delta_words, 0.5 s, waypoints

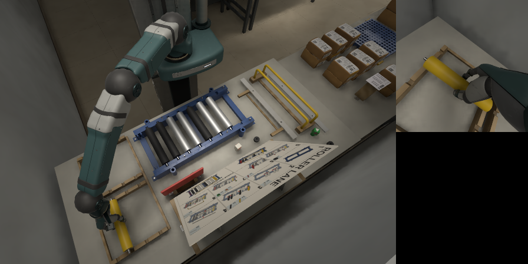R -325 839 32, 48 87 10, -76 47 -45, 5, tips 22 45 123, 24 90 125, 6 40 64. Base. Camera 902, -3 90 44, 100 3 0

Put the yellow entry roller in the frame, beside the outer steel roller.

R right 10 up 122 away 11 ccw 2 close 5t505522489i499481500m498502500 B500500500
